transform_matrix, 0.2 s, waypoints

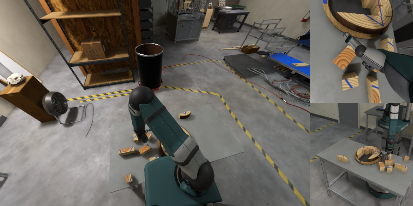R 395 240 98, 41 43 -80, -55 -58 -60, 0, tips 109 56 58, 22 52 77, 5 52 79. Base. Camera 17 164 976, 65 -8 -76, -12 -99 0
matrix: 0.724 -0.554 0.412 0.395 -0.690 -0.580 0.433 0.240 -0.001 -0.598 -0.802 0.098; gripper: 0.000; thumb: 0.109 0.056 0.058; index: 0.022 0.052 0.077; middle: 0.005 0.052 0.079
base: 0.000 0.000 0.000

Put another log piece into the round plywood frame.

matrix: 0.718 -0.559 0.416 0.418 -0.696 -0.575 0.429 0.250 -0.001 -0.598 -0.802 0.090; thumb: 0.109 0.057 0.057; index: 0.022 0.053 0.077; middle: 0.005 0.053 0.080
